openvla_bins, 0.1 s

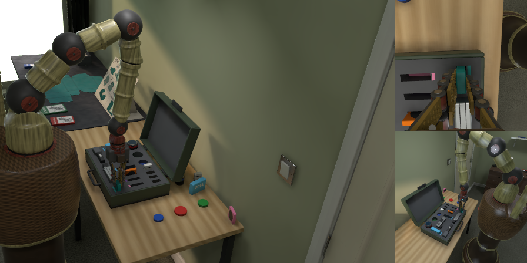R -353 220 1811, -9 87 48, -88 16 -46, 15. Base. Camera 1209, 10 -87 -48

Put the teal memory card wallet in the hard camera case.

128 130 129 128 128 128 17 128 128 128
